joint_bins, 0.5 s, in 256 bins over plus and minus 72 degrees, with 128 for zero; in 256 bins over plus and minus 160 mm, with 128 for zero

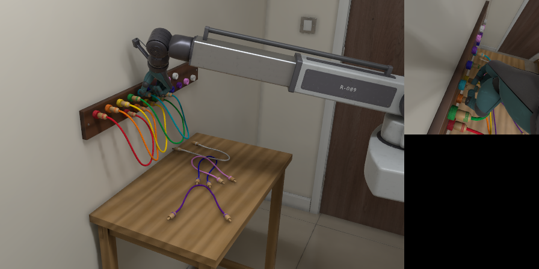R joints -16 100 275 -26 -89 126, 855 150 312, 48 24 -85, -14 -93 -34, 0, tips 15 36 105, 19 58 102, 7 32 70, -8 29 64, -17 31 56. Torso joints 703. Base. Camera 149 1295 784, 36 -83 -42, -91 -40 1

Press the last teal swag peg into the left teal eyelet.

129 128 137 128 128 128 0 127 128 127 128 128 128 128 128 128 128 128 128 128 128 128 128 128 128 128
